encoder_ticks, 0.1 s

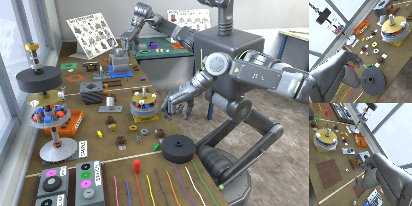R joints 148 83 -107 130 -81 75 -155, 393 -281 205, 0 1 -100, 91 42 0, 11, tips 15 28 124, 15 65 125, 6 43 74, -10 40 66, -21 39 59. L joints 129 74 -103 131 88 -63 29, 425 226 142, 0 0 -100, -86 51 -1, 38, tips 15 -20 125, 24 -74 126, 6 -73 126, -10 -40 66, -21 -39 59. Torso joints 165. Base. Camera 779 758 555, -39 -78 -50, -90 44 1
3731,2991,836,3526,1126,2902,284,11,15,28,124,15,65,125,6,43,74,-10,40,66,-21,39,59,3518,2895,877,3539,3047,1337,2380,38,15,-20,125,24,-74,126,6,-73,126,-10,-40,66,-21,-39,59,165,0,0,2048

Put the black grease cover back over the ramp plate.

3732,2990,836,3525,1126,2902,284,11,15,28,124,15,65,125,6,43,74,-10,40,66,-21,39,59,3467,2947,853,3546,2998,1377,2344,38,15,-20,125,24,-74,126,6,-73,126,-10,-40,65,-22,-39,59,165,0,0,2048
